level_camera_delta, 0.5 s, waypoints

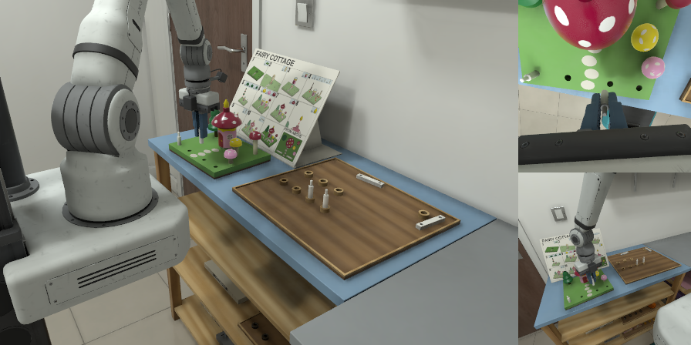R -161 439 1155, 0 100 0, 79 -1 -61, 10. Base. Camera 1342, 0 44 90, 100 -1 0

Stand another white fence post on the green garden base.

R455532555501499501490 B500500500
